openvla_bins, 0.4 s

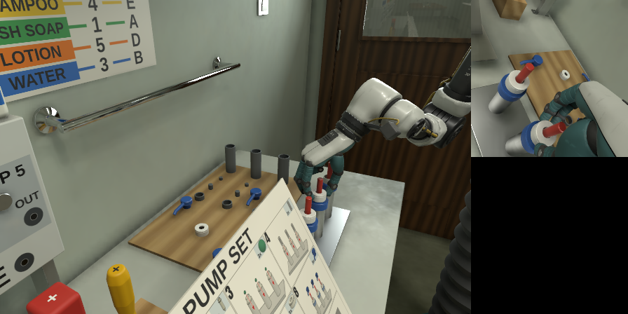R 183 76 724, 2 90 43, -99 7 -9, 25, tips 15 27 124, 24 66 125, 7 66 125, -10 41 57, -22 41 52. Base. Camera 515, -3 -90 -43

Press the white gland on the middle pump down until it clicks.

129 135 132 128 128 128 26 128 128 128 128 128 128 128 128 128 128 128 128 128 128 128 128 128 128
